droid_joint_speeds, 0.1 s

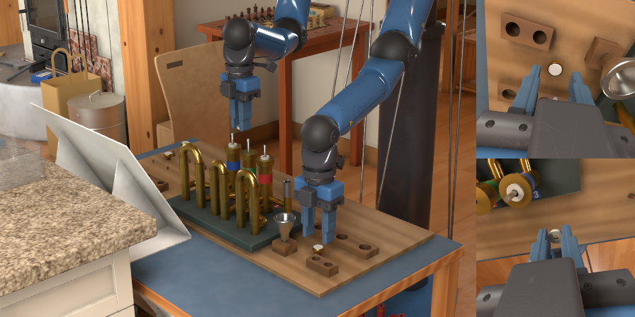R joints -24 16 94 0 -110 24, 487 -37 197, 0 -1 -100, -1 -100 1, 19. L joints 11 29 50 0 -78 -6, 585 315 64, 1 0 -100, 9 -100 0, 41. Torso joints 750. Base. Camera 1667 1336 829, -60 -71 -37, -75 66 -3

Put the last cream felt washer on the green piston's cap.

[-0.29, 0.67, -0.81, 0.00, 0.14, 0.29, 0.86, 0.00, -0.01, 0.01, 0.00, -0.01, 0.00, 0.56, 0.000, 0.000, 0.000, 0.00]
